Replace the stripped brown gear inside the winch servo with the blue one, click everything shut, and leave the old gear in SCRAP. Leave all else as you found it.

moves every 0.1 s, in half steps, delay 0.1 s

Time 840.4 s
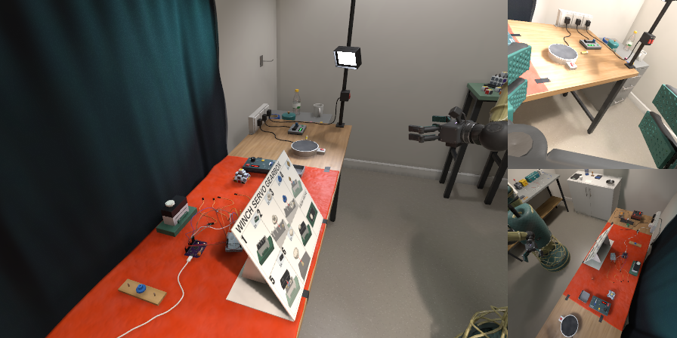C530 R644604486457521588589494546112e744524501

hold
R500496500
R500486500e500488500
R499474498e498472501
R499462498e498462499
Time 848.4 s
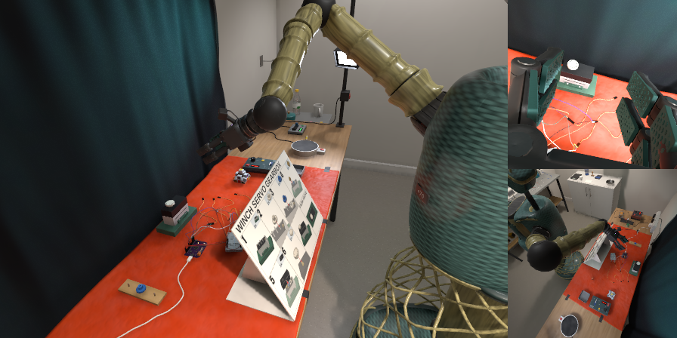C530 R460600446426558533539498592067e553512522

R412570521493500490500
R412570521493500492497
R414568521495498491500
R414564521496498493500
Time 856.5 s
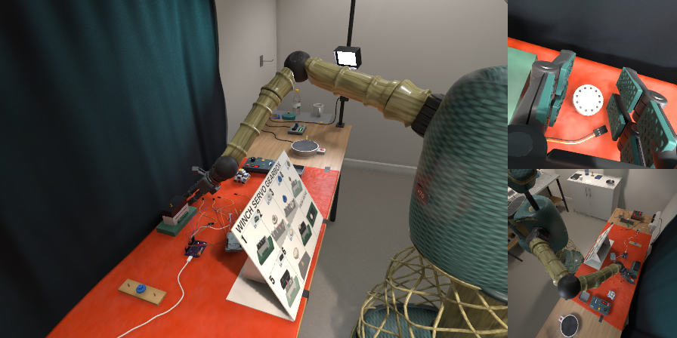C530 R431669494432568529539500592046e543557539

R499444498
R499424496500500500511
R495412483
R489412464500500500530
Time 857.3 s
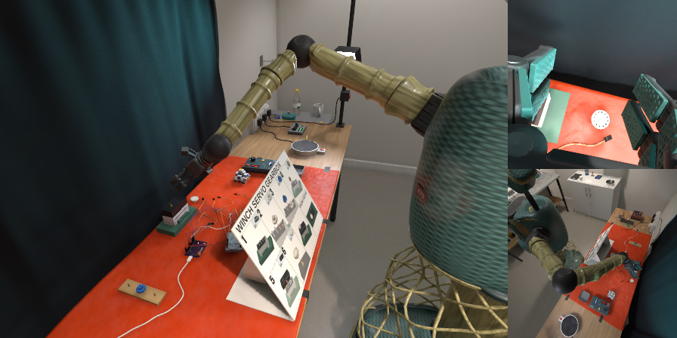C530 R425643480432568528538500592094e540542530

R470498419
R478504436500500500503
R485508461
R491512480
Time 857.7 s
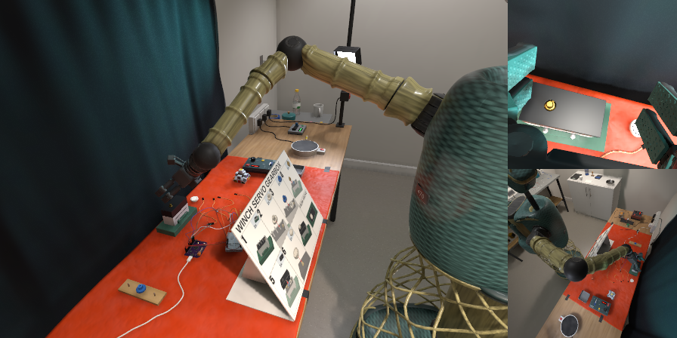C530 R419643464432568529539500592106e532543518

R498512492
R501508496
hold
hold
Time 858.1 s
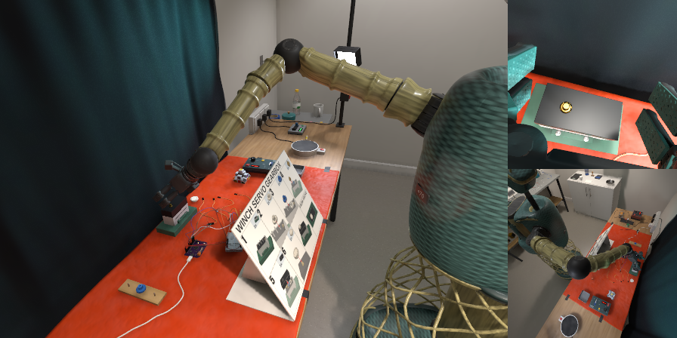C530 R418645463432568529538500592106e531544517

R500502500500500500497
R500514500
R502528499500498500500
R499538498
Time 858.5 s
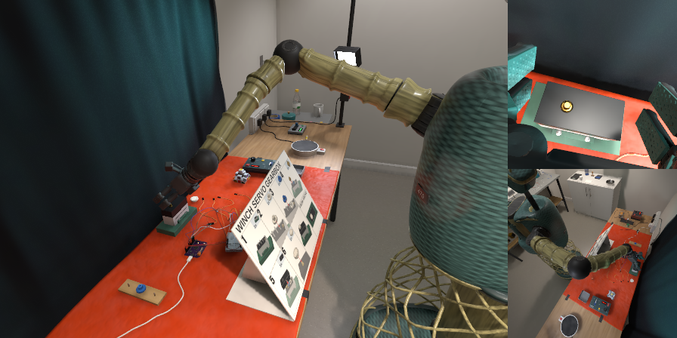C530 R419649463432568528538500593106e530546517

R500536500
R502528499
R500516500
R500508500
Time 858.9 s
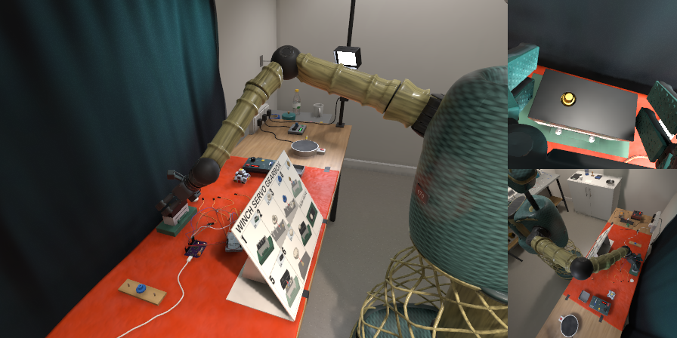C530 R418655463432568528538500593103e529549517

R500504500
hold
R499500498500500500478
R501500497
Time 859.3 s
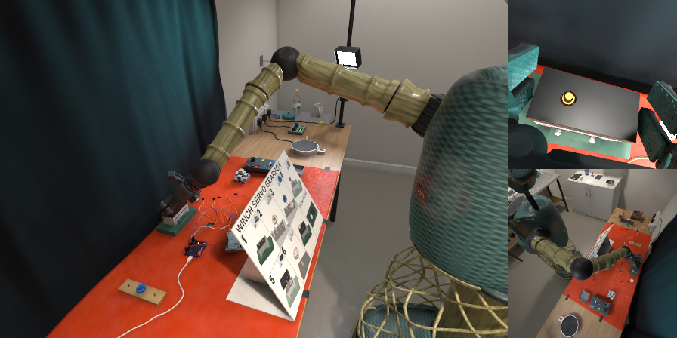C530 R418655463432568528538500593100e529550517

hold
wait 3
R500496500
R500490500
R502478499
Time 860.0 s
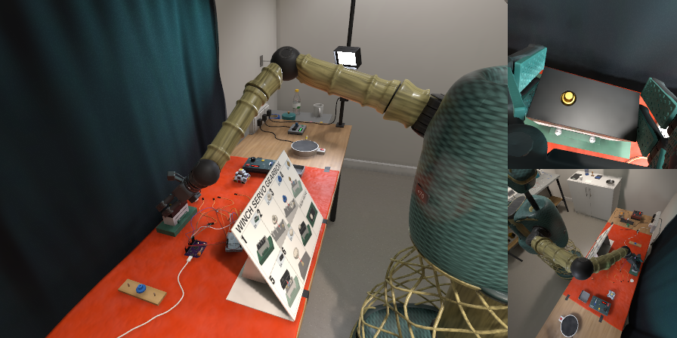C530 R418655463432568528538500593093e529550517

R502464499
R503452501
R502448508
R513458527
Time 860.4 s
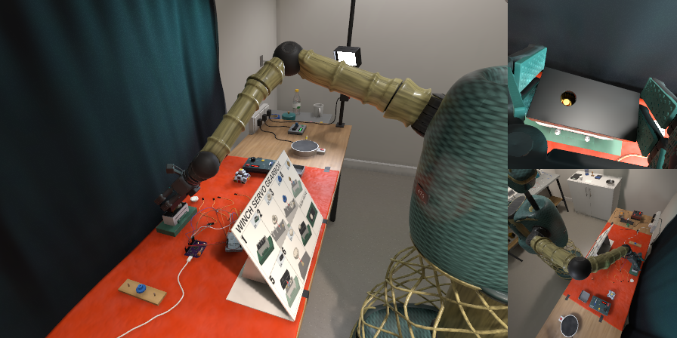C530 R419646463432568528538500593093e532544519

R523472554
R533488580
R539496592
R543500598
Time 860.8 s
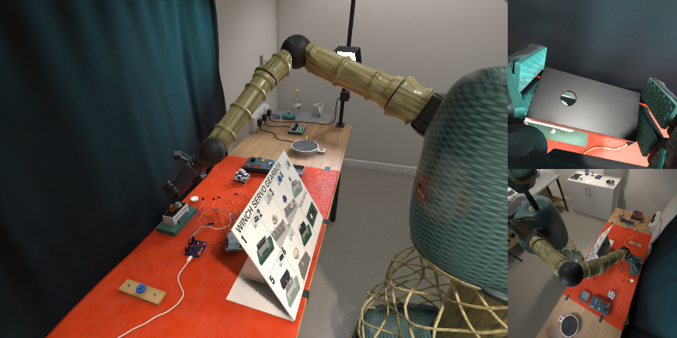C530 R426642479432568528537500593093e542542531

R544498599
R544500599
R544502601
R543514598
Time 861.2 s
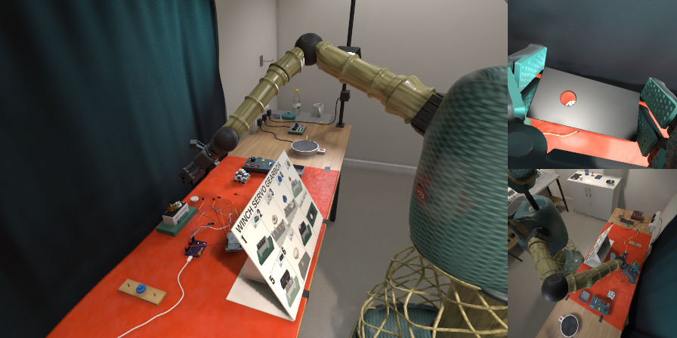C530 R435643501432568527537500593093e557543548

R541530590
R530558570
R522584550
R510590524
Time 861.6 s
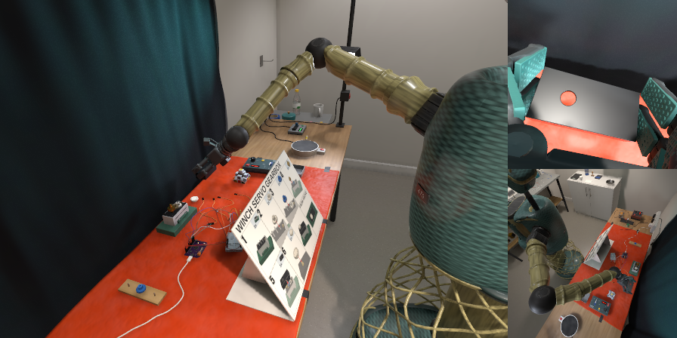C530 R443655516432568527537500593093e565551557

R504582507
R502560499
R501538497
R501520497
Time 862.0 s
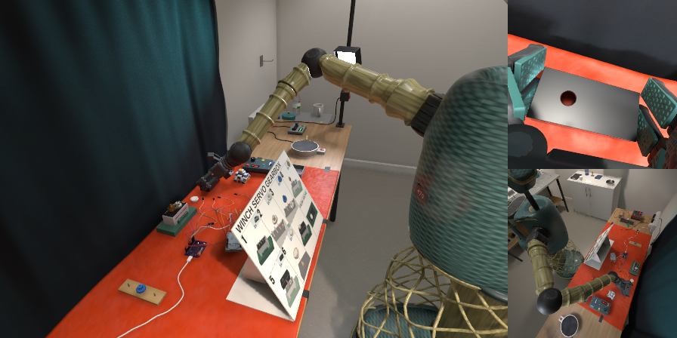C530 R443669518432568528538500593093e562559557

R501512497
R499506498
R499504498
hold
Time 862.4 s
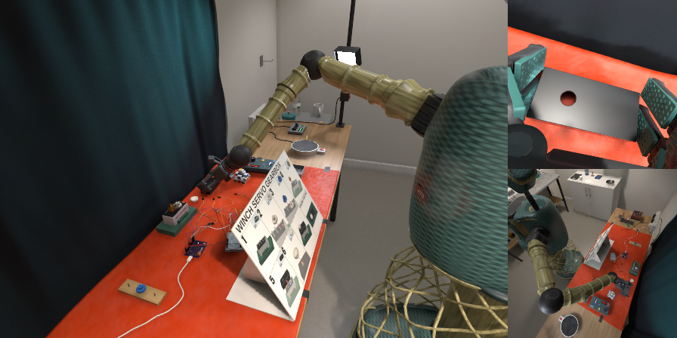C530 R443671517432568528538500593093e561560556

hold
R500500500
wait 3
R499500498500500500511
hold
hold
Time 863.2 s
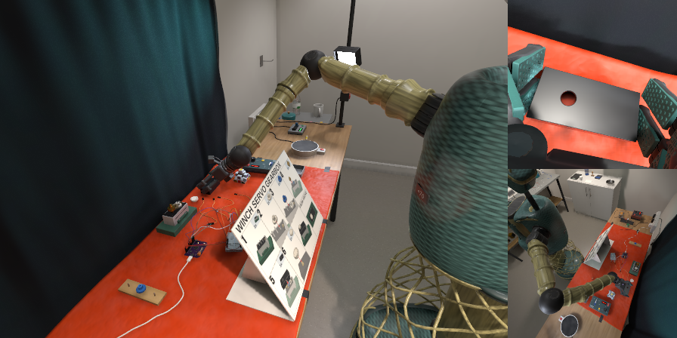C530 R443671517432568528538500593104e561560556

hold
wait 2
R502476499
R502448499
R499418496
